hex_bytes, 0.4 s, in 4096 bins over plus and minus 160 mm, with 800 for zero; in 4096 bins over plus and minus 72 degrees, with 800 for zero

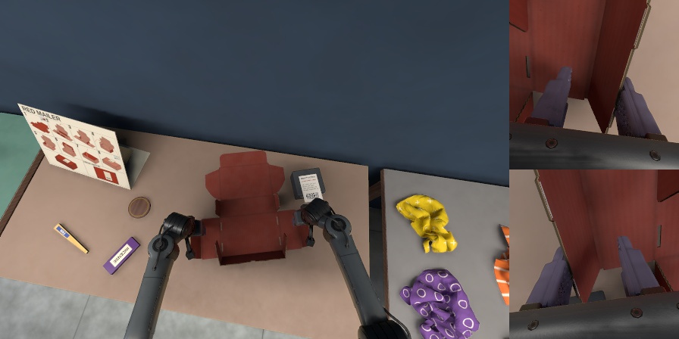R 187 933 140, -4 100 1, -99 -4 -10, 49. L -229 932 98, 4 100 1, -99 4 -9, 48. Base. Head 0 69. Camera 995, 0 93 36, 100 0 0

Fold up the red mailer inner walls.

7E88107CB8298077FAFFF7E87DA7C87DC7FC800FE4800800800800800
